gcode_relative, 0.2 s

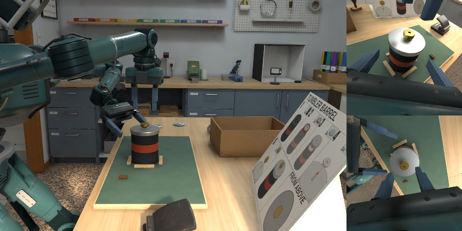R 482 -58 199, -1 1 -100, 98 -18 -1, 50. L 441 -19 112, 65 -62 -43, -70 -72 -2, 110. Base. Camera 547 -1036 408, 2 97 -24, 100 -2 1

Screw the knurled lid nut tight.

T1 G91 G1 X0.0 Y-0.7 Z38.1
T2 G91 G1 X-27.6 Y26.5 Z18.5
